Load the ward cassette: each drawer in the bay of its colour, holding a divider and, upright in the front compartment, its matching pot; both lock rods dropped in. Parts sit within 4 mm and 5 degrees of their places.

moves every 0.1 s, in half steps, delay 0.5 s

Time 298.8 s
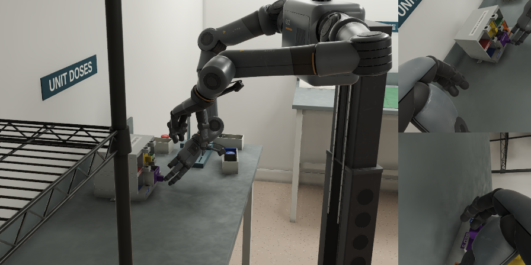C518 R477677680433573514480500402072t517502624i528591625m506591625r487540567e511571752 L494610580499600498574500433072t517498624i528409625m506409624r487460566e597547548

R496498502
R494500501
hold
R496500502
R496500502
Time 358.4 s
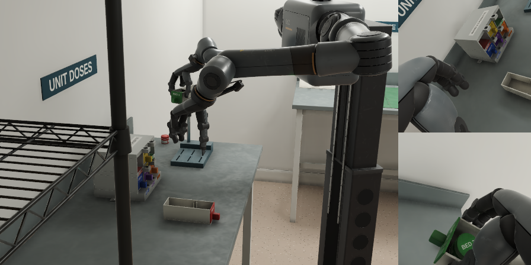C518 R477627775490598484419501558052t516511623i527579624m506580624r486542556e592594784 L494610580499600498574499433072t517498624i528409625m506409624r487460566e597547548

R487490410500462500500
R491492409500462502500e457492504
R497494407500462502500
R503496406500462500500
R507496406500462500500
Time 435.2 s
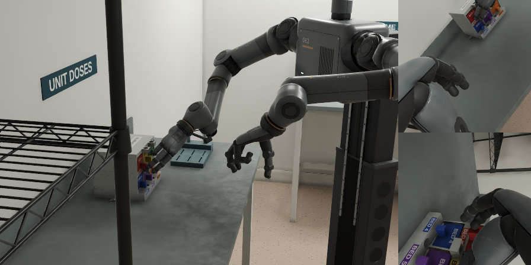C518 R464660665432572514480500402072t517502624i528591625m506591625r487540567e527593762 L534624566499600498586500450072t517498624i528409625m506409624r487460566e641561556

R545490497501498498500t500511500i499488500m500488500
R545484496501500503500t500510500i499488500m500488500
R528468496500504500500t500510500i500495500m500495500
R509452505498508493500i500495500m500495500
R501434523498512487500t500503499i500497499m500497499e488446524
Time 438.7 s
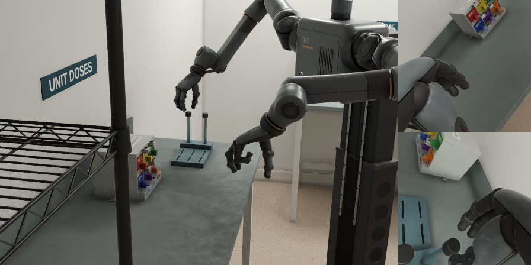C518 R488640772500600501422500437035t517521624i526572625m506572624r487540567e569532794 L534624566500600498586500450072t517498624i528409625m506409624r487460566e641561556

hold
Re514520509
Re516522509
Re516524509
Re517520507
Re517524507
Re517526507
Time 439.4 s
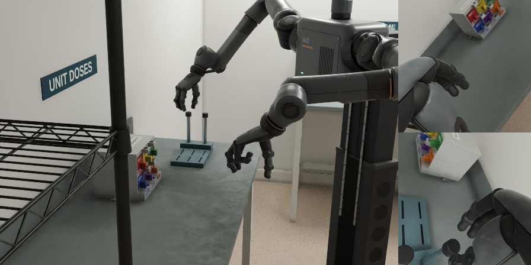C518 R487640771499600501422500437035t517521624i526572625m506572624r487540567e570534795 L534624566499600498586500450072t517498624i528409625m506409624r487460566e641561556

Re518528508
Re521530507
hold
hold
Re508506502
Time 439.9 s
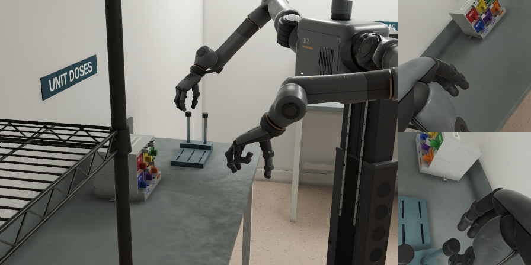C518 R488640771500600501422500437035t517521624i526572625m506572624r487540567e575540797 L534624566500600498586500450072t517498624i528409625m506409624r487460566e641561556

hold
hold
R500514500498500499500e485492500
R501526498
R501532498
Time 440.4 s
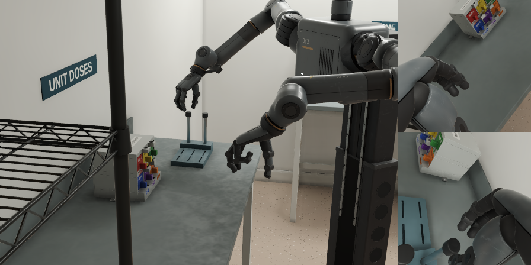C518 R488640771500600501422500437035t517521624i526572625m506572624r487540567e578546799 L534624566499600498586500450072t517498624i528409625m506409624r487460566e641562556

R500532500
R500520500500502500500
hold
hold
hold
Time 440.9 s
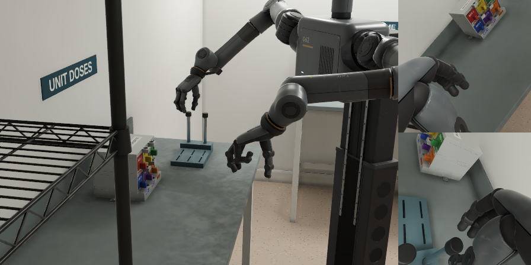C518 R488642771500600500422500437035t517521624i526572625m506572624r487540567e575545799 L534624566499600498586500450072t517498624i528409625m506409624r487460566e641561556

hold
hold
Rt500506500i500495500m500495500
hold
Rt500506500i500495500m500495500
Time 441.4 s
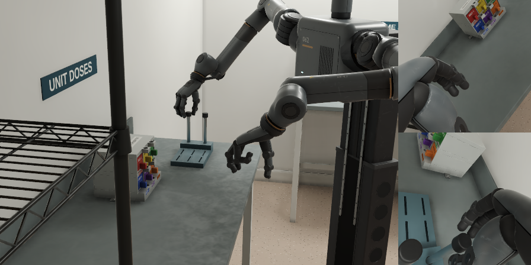C518 R488647771500600500422500438035t517521624i526572625m506572624r487540567e571542798 L534624566500600498586500450072t517498624i528409625m506409624r487460566e641561556

Rt500505500i500495500m500495500
Rt500504500i500495500m500495500
Rt500504500i500495500m500495500
Rt500499500i500499500m500495500
Rm500495500
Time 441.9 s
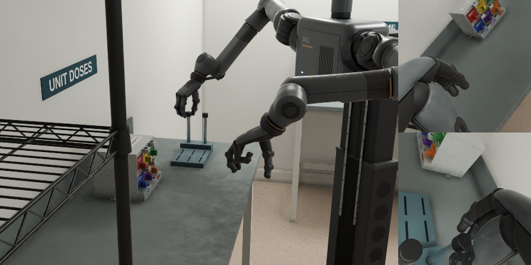C518 R488647771500600500422500438027t517525624i526569625m506569624r487540567e571542798 L534624566500600498586500450072t517498624i528409625m506409624r487460566e641561556

Rt500502500i500498500m500499500
Rt501511498i500494499m500498499r500500499
Rt501517496i499492498m500497498r500500497
Rm500495497
R500490500i499491497m500494497r500500497
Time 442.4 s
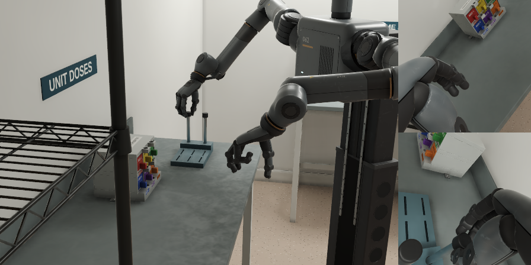C518 R488647771500600500422500438018t517528624i525564625m506562625r487540567e571542798 L534624566499600498586500450072t517498624i528409625m506409624r487460566e641561556

R500472500t502514496r500500497
R502456501t502515496r500500497
R503446499r500500497e515466492
R499434496500496500500t503517495i499490497m500493497r500500497e516464490
R499424491501490498500t503519494i499489497m500492497e521470492
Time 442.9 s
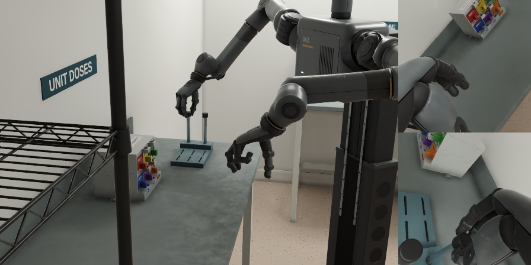C518 R488647771500600500422500438015t516530624i525564625m506561625r487540564e571542798 L534624566499600498586500450072t517498624i528409625m506409624r487460566e641561556

R493412483500488500500t503520494r500501497
R491406470500488500500m500492497
R484408451500486500500i499488496
R479416435500484500500r500501499
R475430419498484499500
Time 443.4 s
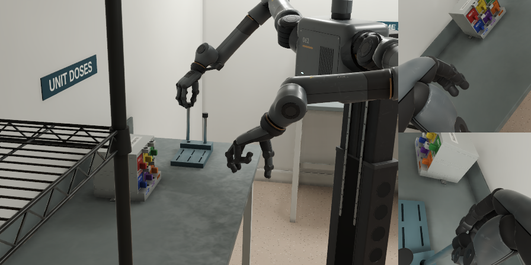C518 R488635771500600500422500437015t516530624i525563625m506561624r487541560e575536796 L534624566500600498586500450072t517498624i528409625m506409624r487460566e641561556

R470446409499486497500
R468458402500486500500e448512498
R467468399500486500500
R467476397500486500500
R466486395500484500500
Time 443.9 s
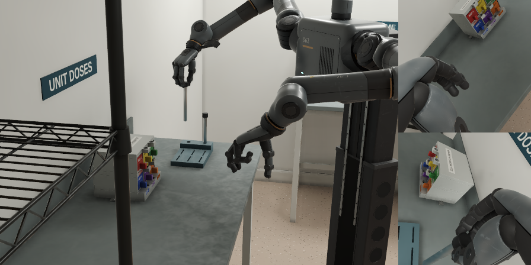C518 R484611761500600501431500428015t516531624i525563625m506561624r487542557e578529794 L534624566499600498586500450072t517498624i528409625m506409624r487460566e641561556

R467492393499484502500
R465496390497486501500
R467498393500486500500
R466498395500486500500
R466498395499486502500
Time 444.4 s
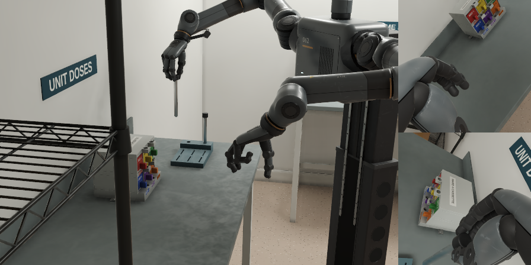C518 R477601738500600501440501420015t516531624i525563625m506561624r486542556e564531793 L534624566499600498586500450072t517498624i528409625m506409624r487460566e641561556

R468498395499486502500
R470498402499486502500e431522438
R476502417499488502500
R483508440499492502500
R491518468500496500500
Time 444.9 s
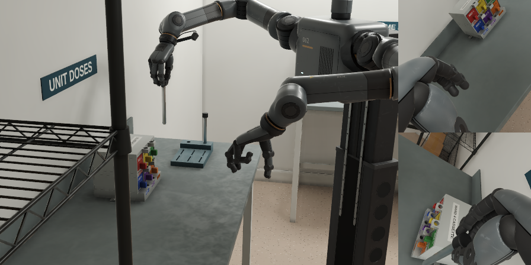C518 R467600706501600501453501412015t516531624i525563625m506561624r486542556e541541785 L534624566499600498586500450072t517498624i528409625m506409624r487460566e641561556

R497518489
R500510500499498502500
hold
hold
hold
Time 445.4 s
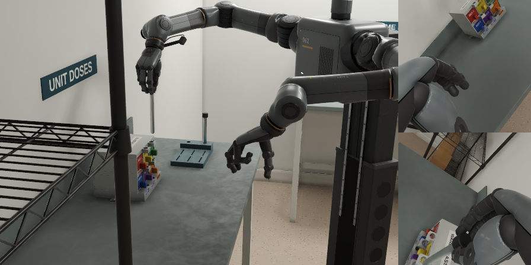C518 R459601683500600501463501407015t516531624i525563625m506561624r486542556e524548771 L534624566500600498586500450072t517498624i528409625m506409624r487460566e641561556

hold
R500508500499500497500
R499516502497500497500
R499520502
R498516499
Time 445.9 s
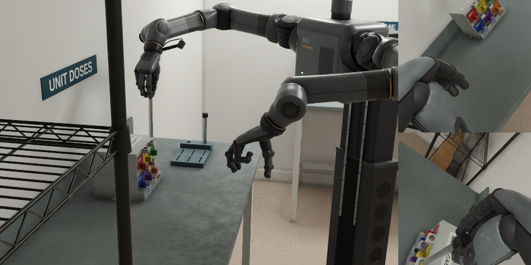C518 R458603682499600501465501406015t516531624i525563625m506561624r486542556e522549769 L534624566499600498586500450072t517498624i528409625m506409624r487460566e641561556

R501516498
R503516499
R502510501
hold
hold
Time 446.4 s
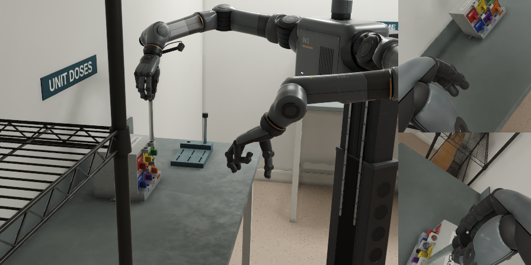C518 R458606682501600500465500406015t516531624i525563625m506561624r486542556e522550769 L534624566499600498586500450072t517498624i528409625m506409624r487460566e641561556

R499514502
R499530502497502501500
R500542500
R500546500
R500550500
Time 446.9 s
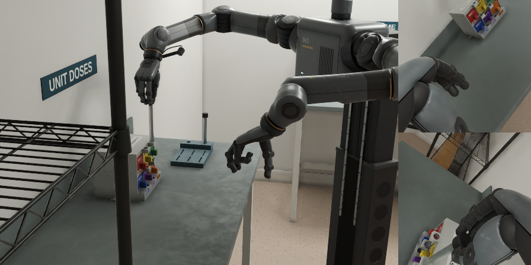C518 R458609681501600500465500406015t516531624i525563625m506561624r486542556e522551769 L534624566500600498586500450072t517498624i528409625m506409624r487460566e641561556

R499552502t504519494r500501500
R500550500
R500552500
R500552500
R500550500
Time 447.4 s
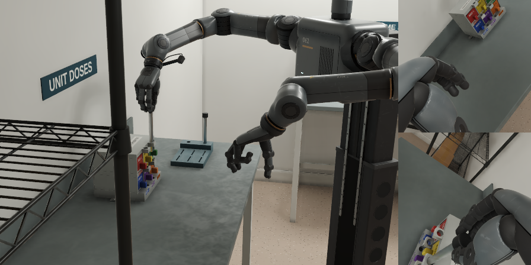C518 R458617681500600499464499407015t516531624i525563625m506561624r486542556e522555769 L534624566499600498586500450072t517498624i528409625m506409624r487460566e641561556

R502548501
R502546501
R500536500
R500526500
R499514502
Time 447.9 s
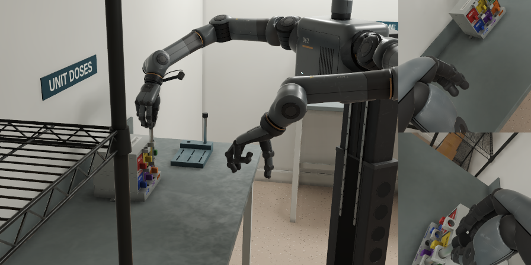C518 R458630682501600499464499407015t517530624i525563625m506560624r486543556e521561768 L534624566499600498586500450072t517498624i528409625m506409624r487460566e641561556

hold
hold
hold
hold
Rt501515495i499491497m500495498
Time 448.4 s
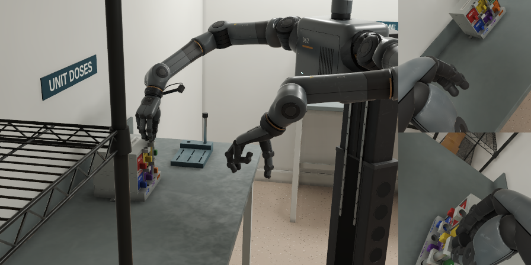C518 R458642682500600499464499407015t517530624i525563625m506560624r486543556e520566766 L534624566500600498586500450072t517498624i528409625m506409624r487460566e641561556

R501498498t500505499i500497499m500498499
R501496498t500499500i500501500m500501500
Ri500501500m500501500
R502496501t501498500i500502500m500502500
R501494503t500498500i500502500m500502500
R499480502t500495500i500505500m500506500r500499502
R501466503t500492500i501508500m500510500r500499505
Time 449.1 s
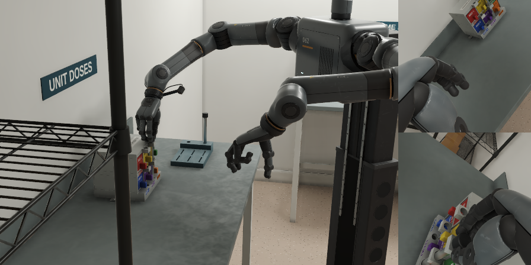C518 R458643681500600498464499407016t517530624i525564625m506561625r486543556e520567766 L534624566500600498586500450072t517498624i528409625m506409624r487460566e641561556

R507456511500502500500t500494500i501506500r500499505
R515458526501506498500i500503499r500499505
R526466550500510500500r500499505
R538482571500512500500r500499504
R546494586500514500500r500499503
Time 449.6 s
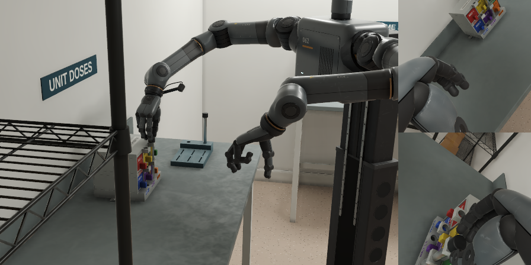C518 R458640682500600498464499407025t517525624i525568625m506566625r486543558e520565767 L534624566500600498586500450072t517498624i528409625m506409624r487460566e641561556

R548498593501514498500
R550500593501516498500
R550500593500516500500
R550500593502516501500
R550500593503514499500
